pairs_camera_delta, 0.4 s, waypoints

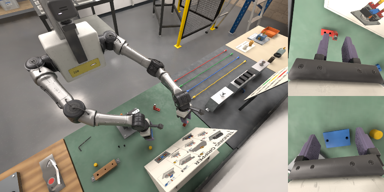R 40 229 858, 41 52 75, 4 81 -59, 80. L 266 146 855, 31 75 58, -67 60 -43, 32. Base. Camera 868, 0 -59 -81

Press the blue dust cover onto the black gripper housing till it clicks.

R: position x=+0 y=+11 z=+14 | L: position x=+0 y=+0 z=+0 | base forward=+0 left=+0 turn_left=+0.0
